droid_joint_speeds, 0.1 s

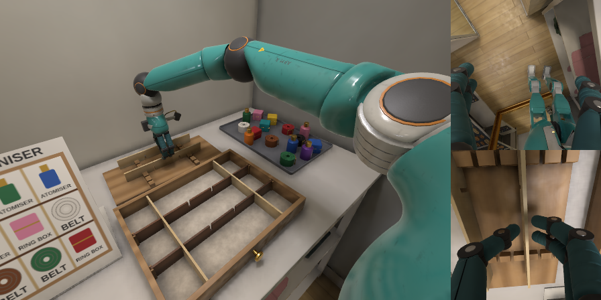R joints 70 87 -89 52 117 -75 -143, 399 -661 904, -3 5 -100, -49 87 6, 14, tips 0 -16 145, 12 15 146, -12 15 146. L joints 100 64 -78 98 -75 90 -35, 465 201 1059, 1 0 -100, 0 -100 0, 126, tips 0 75 145, 12 -74 147, -12 -74 147. Torso joints 488. Base. Camera 278 -55 1323, -12 -80 -58, -99 17 -2

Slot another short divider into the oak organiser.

[-0.11, -0.07, 0.02, -0.06, 0.03, 0.08, -0.04, 0.89, 0.000, 0.000, 0.000, 0.000, 0.000, 0.000, 0.000, 0.000, 0.000, 0.00, 0.00, 0.00, 0.00, 0.00, 0.00, 0.00, 0.00, 0.000, 0.000, 0.000, 0.000, 0.000, 0.000, 0.000, 0.000, 0.000, 0.000, 0.000, 0.000, 0.00]
